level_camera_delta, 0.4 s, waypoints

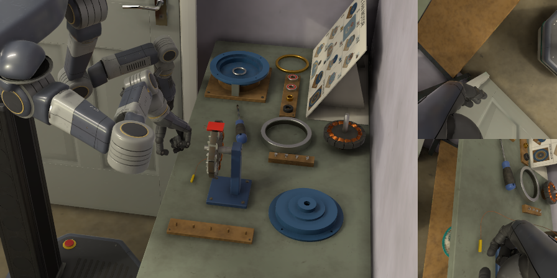R -104 1190 1462, -2 92 -40, 73 28 62, 8, tips 18 30 106, 18 64 107, 6 44 74, -10 40 66, -21 39 59. L -204 1340 1937, -67 68 31, -68 -73 12, 96, tips 15 12 123, 21 -106 124, 4 -106 125, -12 -107 122, -28 -104 102. Base. Camera 2082, 0 61 79, 100 0 0

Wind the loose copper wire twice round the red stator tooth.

R514531506555571487501t500499500i500500500m500500500r500500501l500500500 L500500500
